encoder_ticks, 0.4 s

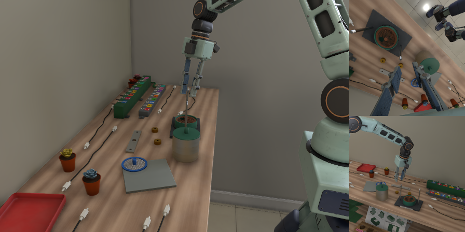R joints 43 29 9 90 11 63 -102, 485 -251 1055, 11 22 -97, -88 47 1, 34. Torso joints 395. Base. Camera 267 733 1391, 24 -88 -40, -96 -28 3
2534,2380,2148,3075,2172,2768,886,34,395,0,0,2048

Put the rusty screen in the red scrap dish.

2589,2419,2126,3025,2252,2756,952,34,395,0,0,2048
